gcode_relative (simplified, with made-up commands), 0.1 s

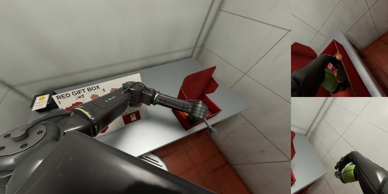R 447 -404 1149, 41 -11 -91, 88 -24 42, 3, tips 15 38 125, 24 56 126, 6 55 126, -10 40 66, -21 39 59. L 456 -172 844, 13 13 -98, -73 68 -1, 53, tips 15 -13 125, 24 -81 126, 7 -80 125, -10 -42 56, -22 -42 51. Base. Head 21 53. Camera 92 23 1408, 57 21 -80, 35 -94 0

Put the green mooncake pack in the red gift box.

T2 G91 G1 X0.2 Y-0.3 Z-4.2 A0.0 B0.0 C0.0 S38.2
